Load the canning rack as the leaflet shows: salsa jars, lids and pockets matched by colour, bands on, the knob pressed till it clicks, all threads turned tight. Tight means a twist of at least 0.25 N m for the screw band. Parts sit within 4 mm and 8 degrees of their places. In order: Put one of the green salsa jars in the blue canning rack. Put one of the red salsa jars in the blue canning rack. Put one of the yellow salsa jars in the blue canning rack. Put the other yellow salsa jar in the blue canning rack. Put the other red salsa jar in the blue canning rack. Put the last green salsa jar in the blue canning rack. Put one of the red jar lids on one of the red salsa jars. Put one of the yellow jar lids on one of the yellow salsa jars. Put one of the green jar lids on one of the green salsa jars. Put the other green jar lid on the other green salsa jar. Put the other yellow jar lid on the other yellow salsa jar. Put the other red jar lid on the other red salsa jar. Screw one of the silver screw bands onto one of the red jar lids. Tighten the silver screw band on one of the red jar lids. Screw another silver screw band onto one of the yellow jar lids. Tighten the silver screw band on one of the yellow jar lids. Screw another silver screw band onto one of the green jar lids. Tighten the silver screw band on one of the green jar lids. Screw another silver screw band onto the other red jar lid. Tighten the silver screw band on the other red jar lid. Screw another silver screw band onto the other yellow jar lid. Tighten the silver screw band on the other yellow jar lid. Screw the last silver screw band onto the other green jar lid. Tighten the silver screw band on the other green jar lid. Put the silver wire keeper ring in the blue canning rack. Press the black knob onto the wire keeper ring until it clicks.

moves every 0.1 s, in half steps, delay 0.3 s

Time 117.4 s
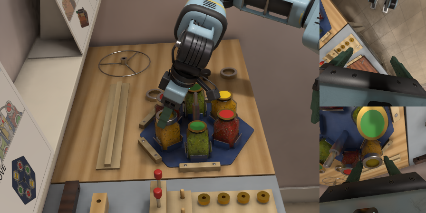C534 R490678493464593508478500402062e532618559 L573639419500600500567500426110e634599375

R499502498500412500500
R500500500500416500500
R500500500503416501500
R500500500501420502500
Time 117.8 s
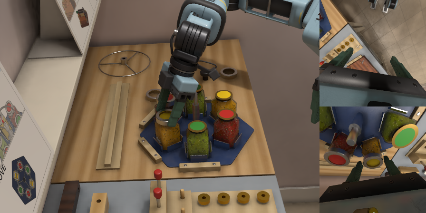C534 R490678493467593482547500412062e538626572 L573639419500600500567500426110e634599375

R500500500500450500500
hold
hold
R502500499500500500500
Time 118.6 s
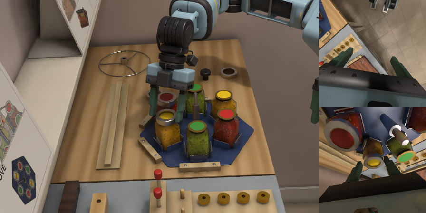C534 R490678492483593466590500456062e541630576 L573639419500600500567500426110e634599375

R500502500500506500500
R498502501500536500493
R498502501500568500504
R498502501500582500500
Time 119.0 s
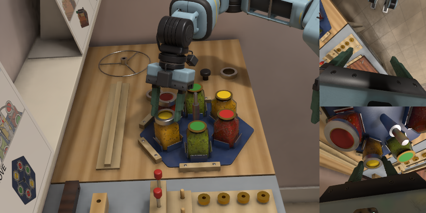C534 R490678492483593466589500455053e541630576 L573639419500600500567500426110e634599375

R498502501500586500500e482484478
R498502501500588500500
R498502501498590501500
R498502501498592501500
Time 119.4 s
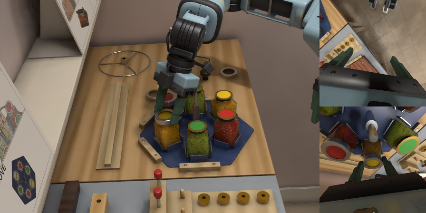C534 R491678493469593479556500417053e540628574 L573639419500600500567500426110e634599375

R498502501497596499500e470468441
R499502498497600499500
R499502498498602501500
R499502498498600501500
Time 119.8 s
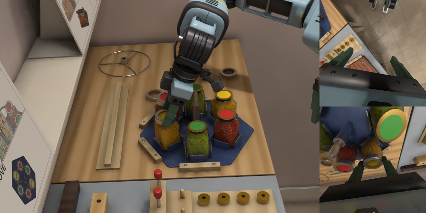C534 R490678493463593504490501400053e535621565 L573639419500600500567500426110e634599375

R500502500497600502500
R500502500498598504500e485496450
R499502498498592504500
R499502498498580504500
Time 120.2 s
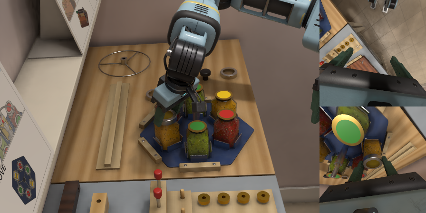C534 R491678494477593529424502435053e528615550 L573639419500600500567500426110e634598375

R499502498498564504500
R499502498499548503500
R497502499499526503500
hold
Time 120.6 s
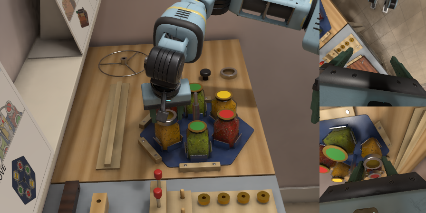C534 R491678493499593538400501495053e526614540 L573639419500600500567500426110e634598375

R498502501
hold
R498502501498500501510
R498502501498500501509
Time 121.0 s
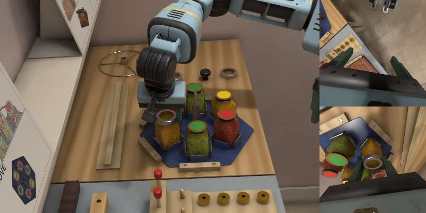C534 R491678493505593538401501512053e525614538 L573639419500600500567500426110e634598375

hold
hold
R500500500501490502500
R498500501501452502500
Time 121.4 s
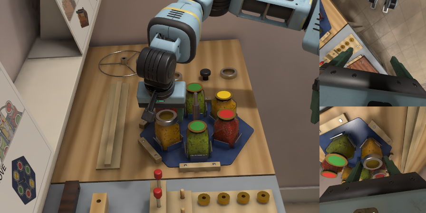C534 R491678494505593537401501512062e525614539 L573639419500600500567500426110e634598375

R497500499500416500500e506506532
R499498498500402500500
R498500501500400500500
R498498501502398499500
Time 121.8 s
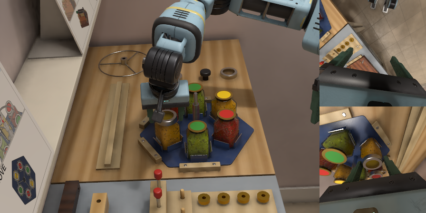C534 R490679494495593537401500487062e526613540 L573639419500600500567500426110e634598375

R498500501502400499500
R499500498500400500500
R499500498500400500500
R498500501502402499500e527542563
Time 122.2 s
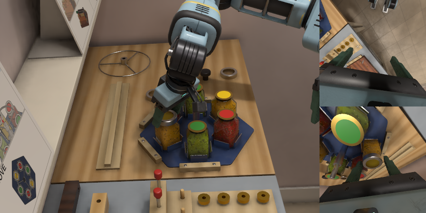C534 R490678493471593523438500422062e529615551 L573639419500600500567500426110e634598375

R498500501502402499500
R500502500502406499500
R501500497500412500500
R500500500500414500500
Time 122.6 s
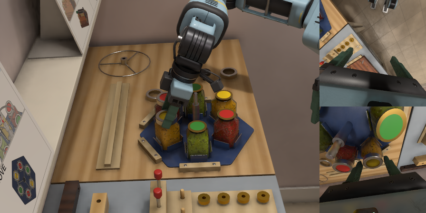C534 R490678493463593496509500400062e535622566 L573639419500600500567500426110e634599375

R500500500500414500500
R502502499501416502500
R502500499501416502500
R500500500502420499500
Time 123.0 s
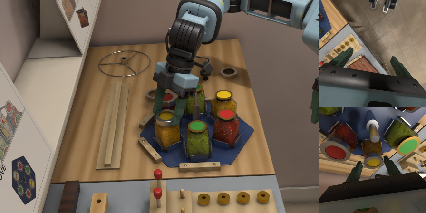C534 R490678493473593473570499428062e540629575 L573639419500600500567500426110e634599375

R500500500500448500500
R502500499500480500500
hold
R500500500
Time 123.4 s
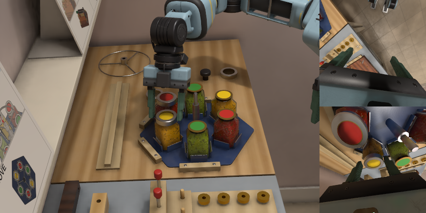C534 R490678493493593463598500480062e540629575 L573639419500600500567500426110e634599375

R500500500500500500486
hold
R500500500
hold
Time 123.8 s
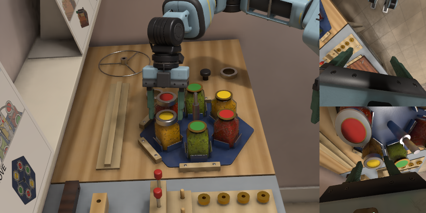C534 R491678493494593463599500484062e540629574 L573639419500600500567500426110e634599375

R498500501501504502500
R498502501501534502493
R498502501500566500500
R497502502500582500504
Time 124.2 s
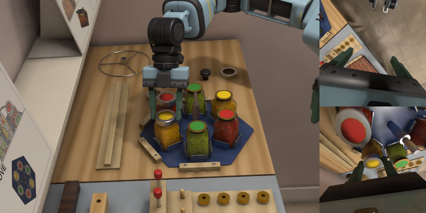C534 R491678492494593463599500484053e540629574 L573639419500600500567500426110e634599375

R496502500500584500500
R496502500500584500500
R497502502500586500500e483484480
R497502502498586501500
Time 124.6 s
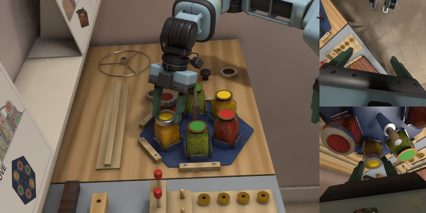C534 R491678493477593470579500439053e541630576 L573639419500600500567500426110e634599375

R497502502498588501500
R498502501500590500500
R498502501500590500500e470466441
R498502501500590500500
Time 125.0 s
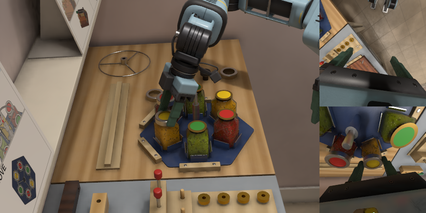C534 R491678493464593490526500403053e538626571 L573639419500600500567500426110e634599375

R500502500498590501500
R500502500498590501500
R500502500498588501500e481488443
R500502500498588501500
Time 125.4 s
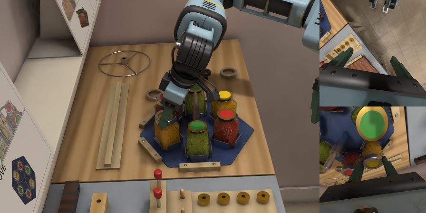C534 R490679493466593516459500409053e532618559 L573639419500600500567500426110e634598375

R500502500498588501500
R500502500499586503500
R502500499499578503500
R500500500499564503500
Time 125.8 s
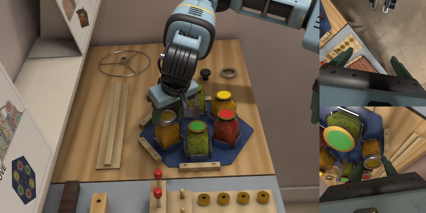C534 R491679494484593534411501455053e527615546 L573639419500600500567500426110e634599375

R500500500499548503500
R499500498499528503500e497508495
hold
R498500501499502503500
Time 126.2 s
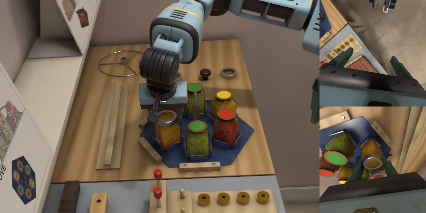C534 R491679493504593537400501508053e525614539 L573639419500600500567500426110e634599375

hold
hold
R497500499501500502510
R497500499501500502509
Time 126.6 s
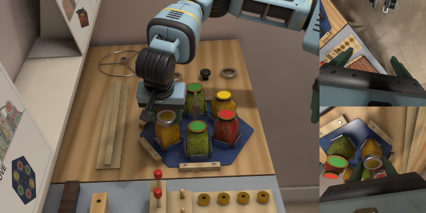C534 R491679493507593537401500517053e525615538 L573639419500600500567500426110e634598375

hold
hold
hold
R500500500500472500500
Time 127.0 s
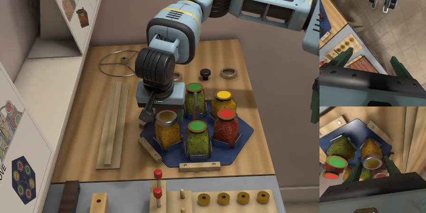C534 R491679493506593537401500517062e525615538 L573639419500600500567500426110e634599375

R498500501500430500500
R498500501500404500500
R498500501502396499500
R498500501502396499500e514512557
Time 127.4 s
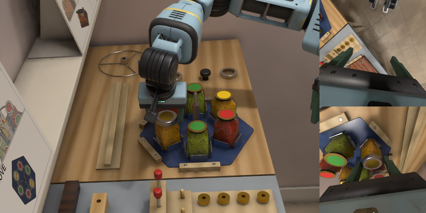C534 R490679493500593537400500501062e525614539 L573639419500600500567500426110e634599375

R498500501500396500500
R497500499500396500500
R499500498502396499500
R500500500502424499500
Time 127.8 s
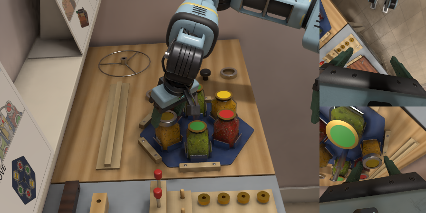C534 R490679493474593527429500430062e528615549 L573639419500600500567500426110e634599375

R500500500500468500500
hold
hold
R500500500500500500486
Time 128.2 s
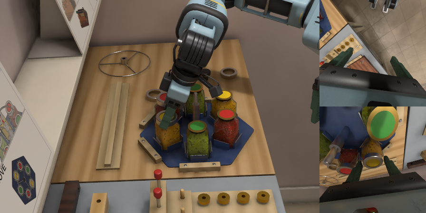C534 R490679493463593505485500401062e533620562 L573639419500600500567500426110e634599375

hold
hold
hold
R500500500500502500493
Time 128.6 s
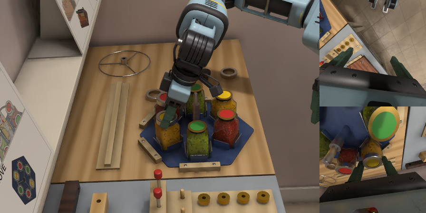C534 R490679493463593505486500401054e533620563 L573639419500600500567500426110e634599375

R500500500500522500500
R501500502500552500504e484486463
R500502500500570500500
R500502500500576500500
R502502499500566500500
R500500500500486500490
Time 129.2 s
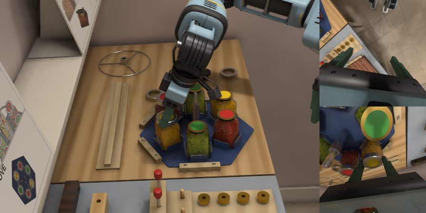C534 R490679493464593512468500405053e532619559 L573639419500600500567500426110e634599375

hold
hold
hold
hold
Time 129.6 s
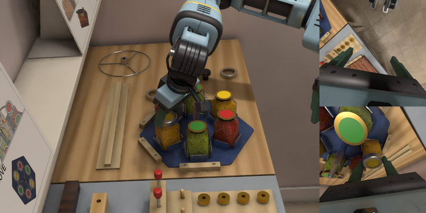C534 R490679493469593522444501417054e530616554 L573639419500600500567500426110e634599375

R499500498500512500500
R500500500500526500500
R500500500500538500500
R502500499500540500500
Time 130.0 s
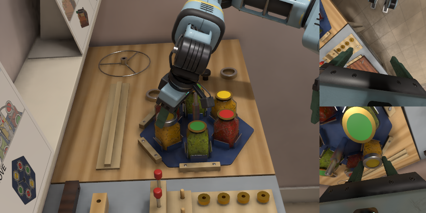C534 R490679493468593520448500415053e530616555 L573639419500600500567500426110e634599375

R501500497498526501500
R499500498
R499500498498504501504
hold
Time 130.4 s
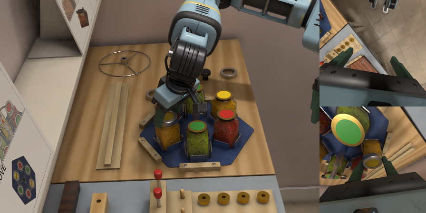C534 R491679493474593527429501429053e529614550 L573639419500600500567500426110e634599375

hold
R499500498500502500500
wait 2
R499500498500516500500e496506493
R499500498498530501500
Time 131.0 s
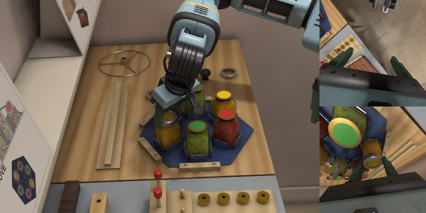C534 R491679493475593528426501433053e528614549 L573639419500600500567500426110e634599375

R499500498498522501500
R499500498498510501500
hold
hold
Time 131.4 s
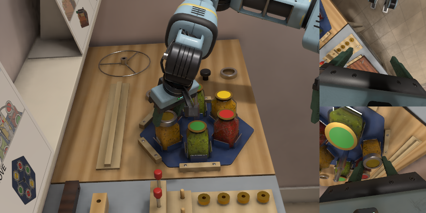C534 R491679494478593531419501442053e528615548 L573639419500600500567500426110e634598375

R499500498500506500510
hold
hold
hold
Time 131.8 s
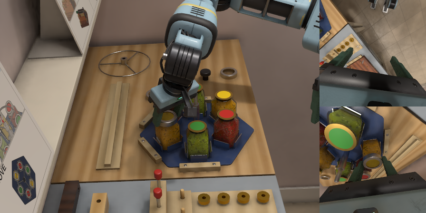C534 R491679494479593531418500443054e527614547 L573639419500600500567500426110e634598375

R501496502
R500488500
R500478500
R501472502500498500500
